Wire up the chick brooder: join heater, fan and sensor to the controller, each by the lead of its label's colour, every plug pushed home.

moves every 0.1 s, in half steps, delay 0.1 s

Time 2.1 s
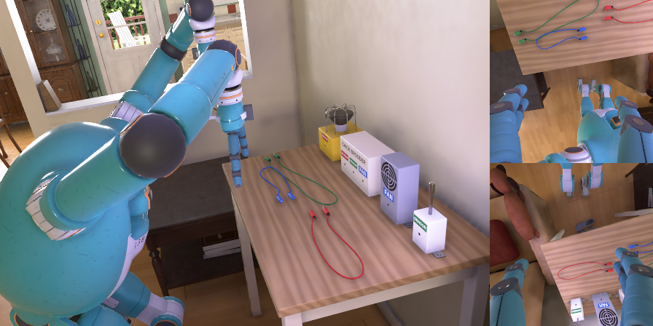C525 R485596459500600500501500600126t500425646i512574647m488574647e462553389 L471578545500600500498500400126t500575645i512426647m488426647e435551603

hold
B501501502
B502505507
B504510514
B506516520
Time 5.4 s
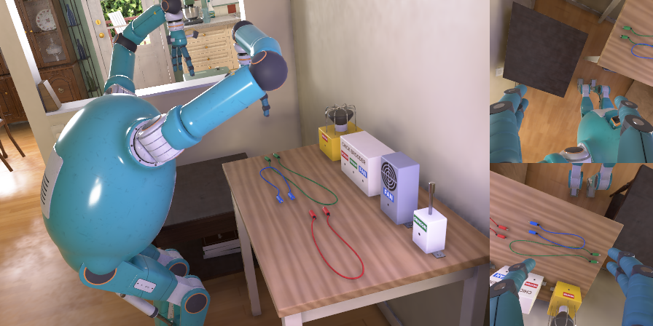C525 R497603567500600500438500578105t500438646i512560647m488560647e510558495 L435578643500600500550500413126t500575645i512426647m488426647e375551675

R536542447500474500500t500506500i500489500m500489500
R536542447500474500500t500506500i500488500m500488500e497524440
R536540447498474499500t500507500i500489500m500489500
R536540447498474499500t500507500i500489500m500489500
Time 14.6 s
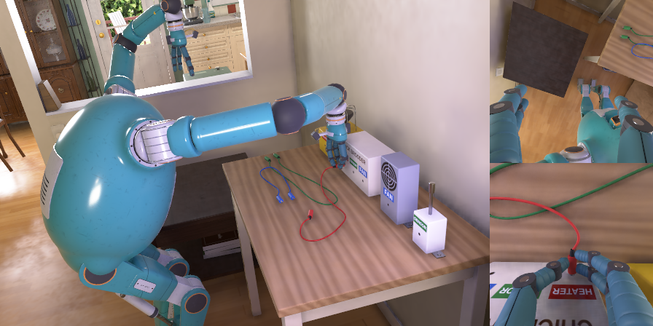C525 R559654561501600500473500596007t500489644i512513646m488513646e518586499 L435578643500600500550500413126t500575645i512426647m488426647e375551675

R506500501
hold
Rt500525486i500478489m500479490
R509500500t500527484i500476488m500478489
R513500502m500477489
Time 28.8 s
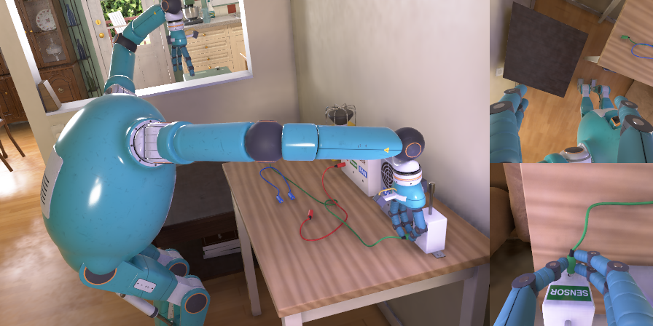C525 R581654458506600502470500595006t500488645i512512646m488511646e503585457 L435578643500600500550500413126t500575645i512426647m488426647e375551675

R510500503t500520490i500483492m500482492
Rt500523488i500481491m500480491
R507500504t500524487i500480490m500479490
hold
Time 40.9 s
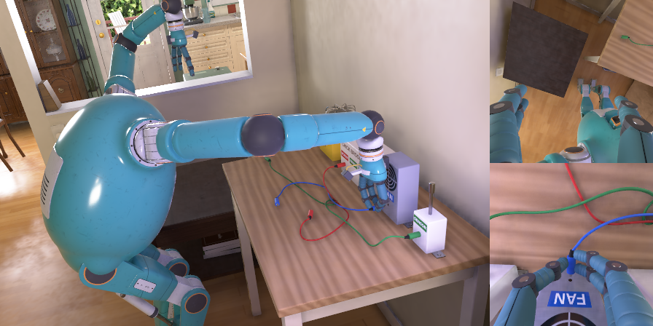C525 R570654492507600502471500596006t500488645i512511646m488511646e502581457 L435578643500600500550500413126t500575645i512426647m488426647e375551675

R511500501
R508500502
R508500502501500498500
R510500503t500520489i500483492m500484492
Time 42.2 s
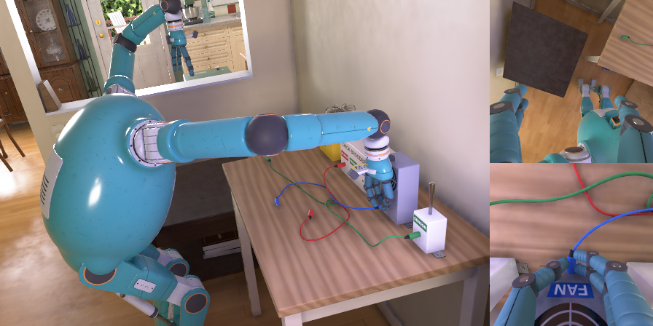C525 R574654493507600502470500596005t500489644i512511646m488511646e504582460 L435578643500600500550500413126t500575645i512426647m488426647e375551675

R516500504
R516500504
hold
R516500504
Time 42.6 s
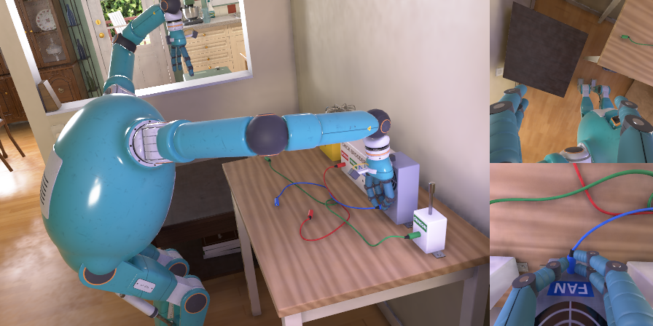C525 R574654493507600502470500596005t500489644i512511646m488511646e504582460 L434578643500600500550500413126t500575645i512426647m488426647e375551675

hold
R516500504502500496500
R512500504
R506500501501500498500
R502500501500500500500
R497500501
R497500501500500500500
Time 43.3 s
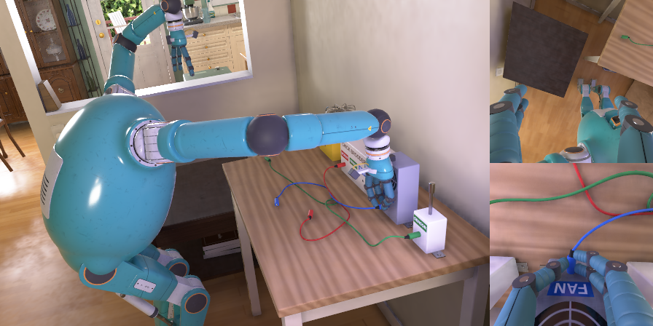C525 R574654493507600502470500595005t500489644i512511646m488511646e504582460 L435578643500600500550500413126t500575645i512426647m488426647e375551675

Rt500527484i500478489m500478489
Rt500524486i500480491m500480490
Rt500525486
Rt500526485i500479490m500479489
Rt500519490i500486493m500486493
R500500500t500503497i500499498m500499498
Rt500491501i500509501m500509501
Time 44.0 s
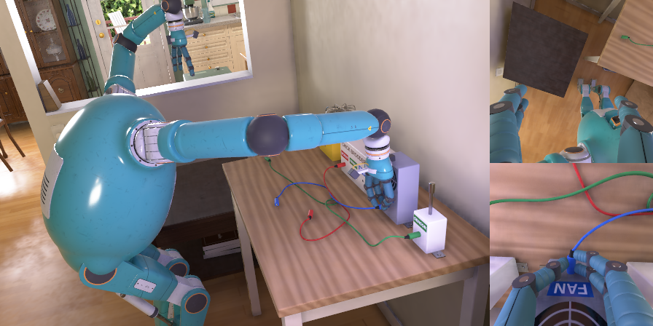C525 R574654493507600502470500595006t500488644i512511646m488512646e504582459 L435578643500600500550500413126t500575645i512426647m488426647e375551675

R498496499t500490501i500510501m500510500
R492480498500502500500t500489502i500510501m500510501
R484460496500506500500t500495501i500505500m500505500
R463446493501520503500i500501500m500501500
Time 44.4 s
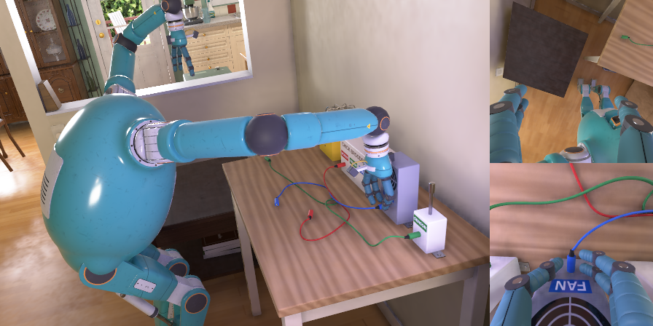C525 R572649493507600502472500596027t500477646i512521647m488521647e503580458 L435578643500600500550500413126t500575645i512426647m488426647e375551675

R441442492500534504500t500501500
R431456503500546504500
R431474516500554504500
R434492529500556504500
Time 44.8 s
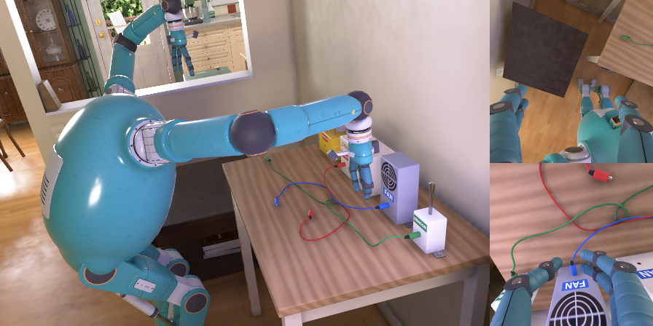C525 R558640493505600500504500600026t500478646i512521647m488521646e495576450 L435578643500600500550500413126t500575645i512426647m488426647e375551675

R435502539501556503500
R435508543502556501500
R437510544502556501500
R438512547501556503500
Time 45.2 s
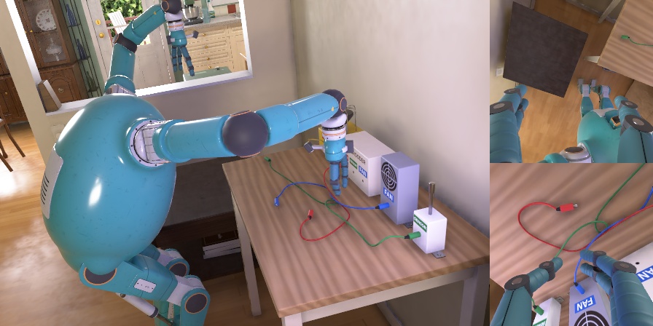C525 R545641501504600499540500592025t500478646i512521647m488521646e493575448 L435578643500600500550500413126t500575645i512426647m488426647e375551675

R438512547503558504500
R438512547504558502500
R436510546502556501500
R436510546502556501500
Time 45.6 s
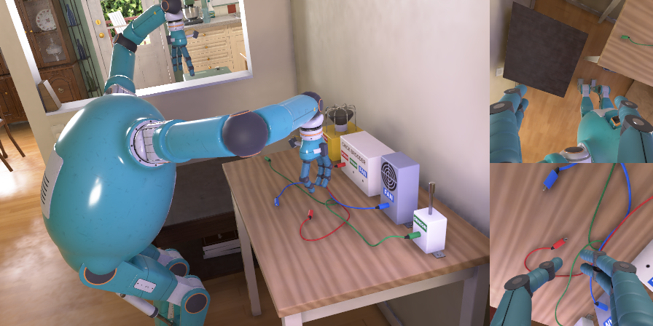C525 R530643512502600499578500563025t500478646i512521647m488521646e493575448 L435578643500600500550500413126t500575645i512426647m488426647e375551675

R438514547502556501500e510492512
R438516547502556501500e516498517
R436518546502556501500e519502521
R439524541502550501500
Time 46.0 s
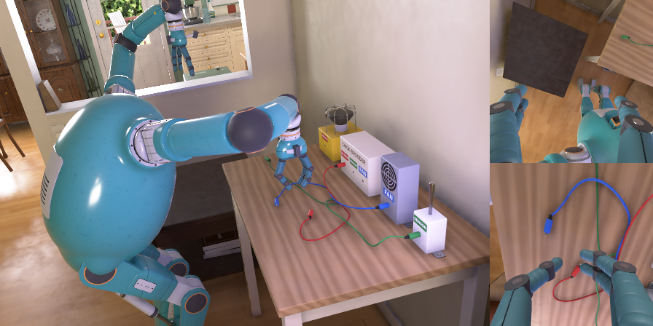C525 R517646521501600499595499530025t500478646i512521647m488521646e495575451 L435578643500600500550500413126t500575645i512426647m488426647e375551675

R448522541502544501500
R456522534502536501500
R465518525502528501500
R480510512502516501500
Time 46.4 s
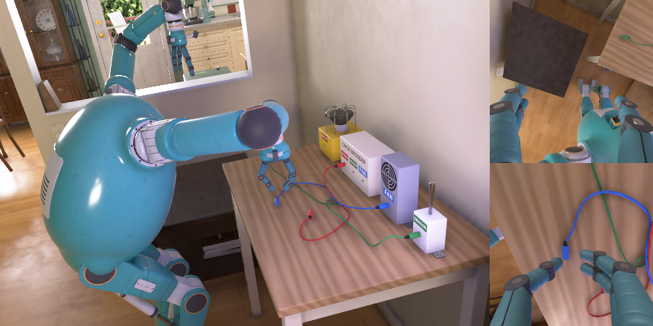C525 R506651529501600499600499500025t500478646i512521647m488521646e500576456 L435578643500600500550500413126t500575645i512426647m488426647e375551675

hold
hold
hold
hold
R499512497500498500500t500502500i500498500m500497500
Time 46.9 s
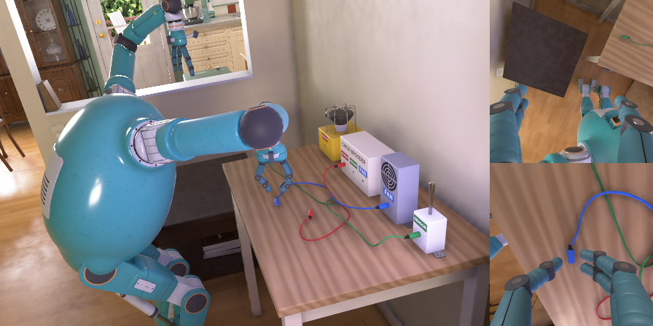C525 R505652530500600500600500496025t500478646i512521647m488521646e501576457 L435578643500600500550500413126t500575645i512426647m488426647e375551675

R498524495500494500500t500507498i500496499m500496499
R498530495t500502500i500498500m500498500
R497530496500496500500t500507498i500494499m500495499
R498528499t500498501i500500501m500500501
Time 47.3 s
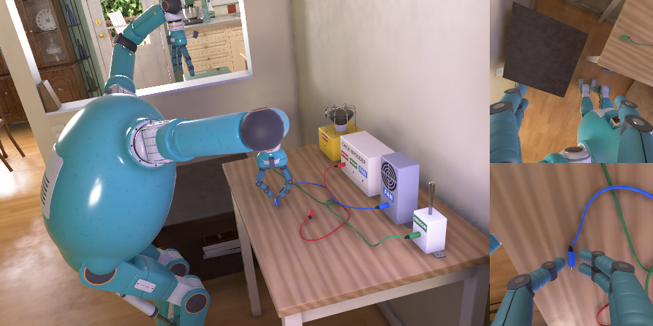C525 R504658529500600500600500499018t500482645i512518646m488518646e502578457 L435578643500600500550500413126t500575645i512426647m488426647e375551675

R500522500
R500512500
Ri500501500m500501500
hold
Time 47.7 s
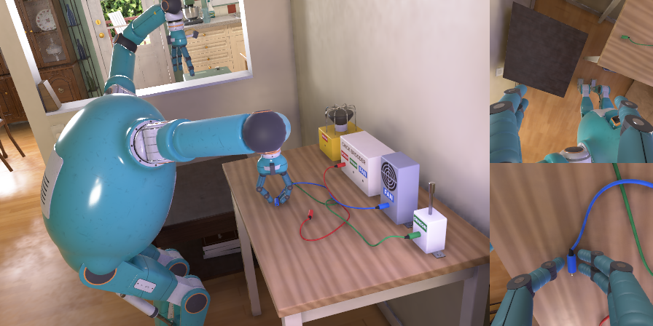C525 R504661529500600500600500499020t500481646i512518647m488518647e502579458 L435578643500600500550500413126t500575645i512426647m488426647e375551675

hold
R501508498t500505500i500495500m500495500
R501514498
R498510499t500506500i500495500m500495500
Rt500506500i500494500m500495500
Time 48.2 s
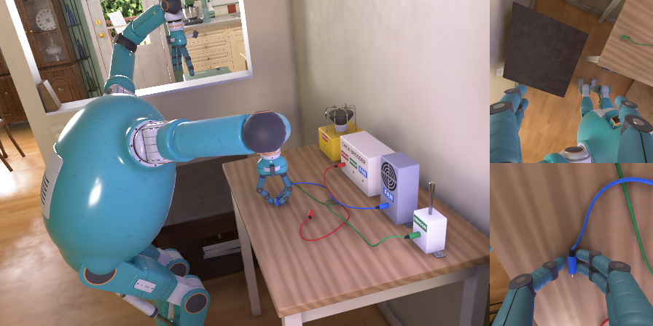C525 R504662529500600500600500499013t500484646i512514647m488514647e503580458 L435578643500600500550500413126t500575645i512426647m488426647e375551675

Ri500494500m500495500
Rt500501500i500497500m500494500
Rt500507497i500496498m500496498
R503510499t500518491i500488494m500489494
